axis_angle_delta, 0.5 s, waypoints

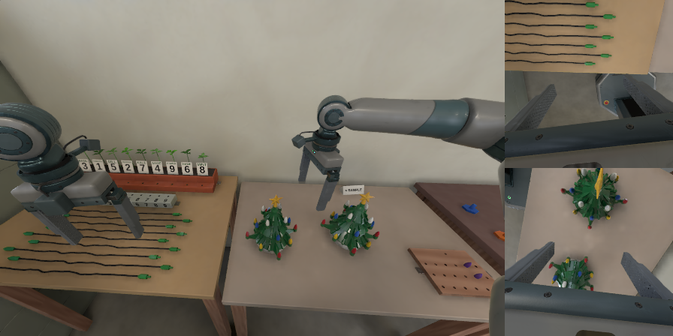R 527 -253 987, 0 1 -100, 100 5 0, 128. L 416 301 1014, 0 0 -100, 0 -100 0, 128. Base. Camera 142 -10 1372, 81 -10 -58, -12 -99 0

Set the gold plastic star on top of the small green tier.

right position: 0.3 -5.3 0.2; rotation: -0.71 0.67 -0.24 0.4
left position: 0.0 0.0 0.0; rotation: 0.87 -0.48 0.01 0.1
base: 0.0 0.0 0.0
